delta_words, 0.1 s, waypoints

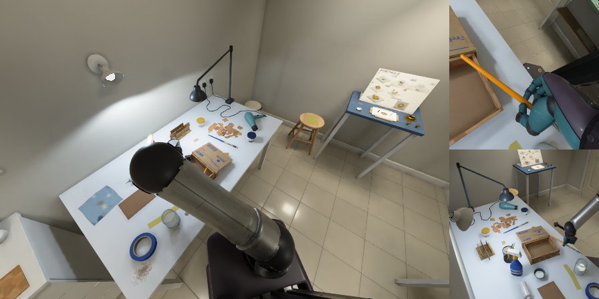R -149 760 358, -21 97 12, 95 23 -23, 0, tips 19 36 105, 19 57 107, 6 45 63, -10 43 55, -22 42 51. Base. Camera 849, 0 76 65, 100 0 0

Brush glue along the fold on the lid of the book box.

R left 30 up 17 away 2 tipaway 5 ccw 14 tipleft 5 open 1t502514493i503486492m500500500r500500500l501500501 B500500500
